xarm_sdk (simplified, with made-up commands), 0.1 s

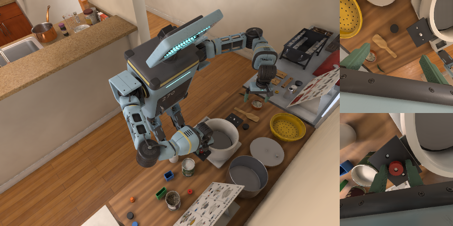R 401 -77 152, 0 0 -100, 36 93 0, 38. L 439 322 310, 0 -1 -100, -71 -71 0, 105. Base. Camera 737 -514 1209, -50 36 -79, 65 75 -7
right.set_servo_cartesian([401.5, -77.0, 152.1, -179.8, -0.1, 159.0])
right.set_gripper_position(291)
left.set_servo_cartesian([439.3, 321.5, 310.3, 179.8, -0.4, -45.0])
left.set_gripper_position(809)
base.move(0.0, 0.0, 0.0)

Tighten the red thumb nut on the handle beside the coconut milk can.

right.set_servo_cartesian([401.4, -76.9, 152.2, -179.8, -0.1, 186.0])
left.set_servo_cartesian([439.4, 321.7, 310.4, 179.8, -0.4, -45.0])
base.move(0.1, 0.0, 0.0)
